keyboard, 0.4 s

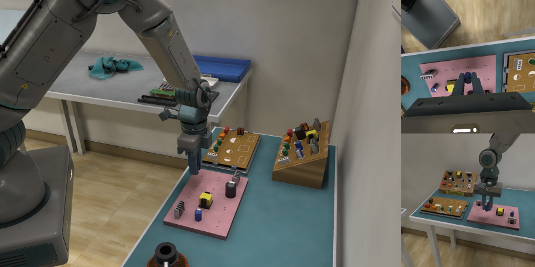R -23 534 753, 0 100 0, 38 0 93, 16. Camera 616, -1 49 87, 100 2 0

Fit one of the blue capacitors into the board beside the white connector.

> d18 r6 w23 e33 x16
